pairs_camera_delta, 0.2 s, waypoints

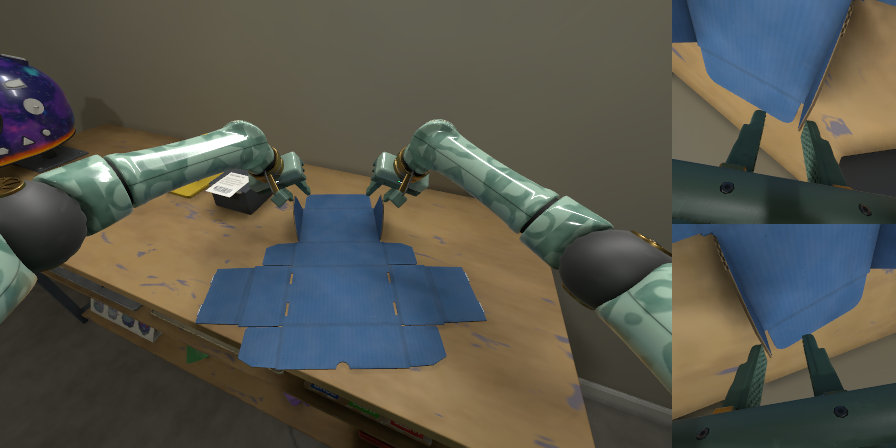R 103 -73 659, -33 31 89, -93 -29 -24, 36. L -92 -75 662, 33 30 89, -92 29 25, 36. Base. Head 0 40. Camera 454, 0 -77 -64

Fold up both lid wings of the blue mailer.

R: position x=-25 y=+15 z=+13 rotation rx=-1.0 ry=-1.9 rz=+2.3 grip=-6 | L: position x=+26 y=+17 z=+12 rotation rx=-1.0 ry=+2.3 rz=-2.0 grip=-6 | base forward=+0 left=+0 turn_left=+0.0 | head pan=-0.2 tilt=+0.0
